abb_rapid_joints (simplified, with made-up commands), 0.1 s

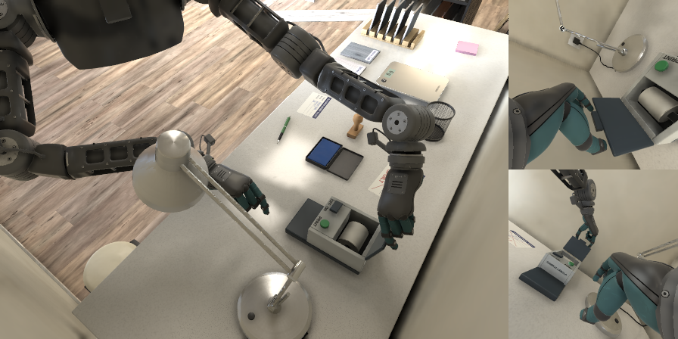R joints 59 17 -86 94 -1 -47 72, 573 138 124, 43 27 -86, 72 47 50, 41, tips 15 8 124, 15 85 126, 6 44 74, -10 40 66. L joints 63 26 -24 39 60 -62 -80, 784 382 170, 39 23 -89, -51 86 0, 42, tips 15 -8 124, 15 -85 126, 6 -44 74, -10 -40 66. Torso joints 473. Camera 1008 -15 823, -60 22 -77, 40 91 -5
T_ROB_R: MoveAbsJ [59.4,16.5,-86.3,93.6,-1.2,-47.0,71.8], v10, fine, tool0;
T_ROB_R: g_MoveTo 41.3;
T_ROB_R: Set_thumb [14.7,8.0,124.2];
T_ROB_R: Set_index [15.2,84.8,125.7];
T_ROB_R: Set_middle [6.0,43.8,74.4];
T_ROB_R: Set_ring [-10.0,40.1,66.0];
T_ROB_L: MoveAbsJ [62.7,25.8,-23.7,39.3,59.9,-61.7,-79.7], v10, fine, tool0;
T_ROB_L: g_MoveTo 41.6;
T_ROB_L: Set_thumb [14.8,-7.9,124.4];
T_ROB_L: Set_index [15.4,-85.4,125.5];
T_ROB_L: Set_middle [6.0,-43.5,74.2];
T_ROB_L: Set_ring [-9.8,-40.5,65.7];
Set_torso [473.0];

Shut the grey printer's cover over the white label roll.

T_ROB_R: MoveAbsJ [59.3,16.7,-86.3,93.7,-1.1,-47.1,71.8], v10, fine, tool0;
T_ROB_R: g_MoveTo 40.8;
T_ROB_R: Set_thumb [14.8,8.6,124.5];
T_ROB_R: Set_index [15.3,85.0,125.7];
T_ROB_R: Set_middle [6.0,43.3,74.3];
T_ROB_R: Set_ring [-10.0,40.6,66.1];
T_ROB_L: MoveAbsJ [53.1,29.7,-23.2,55.7,58.6,-62.8,-71.2], v800, fine, tool0;
T_ROB_L: Set_thumb [14.8,-8.2,124.5];
T_ROB_L: Set_middle [6.0,-43.7,73.6];
T_ROB_L: Set_ring [-9.8,-40.5,65.8];
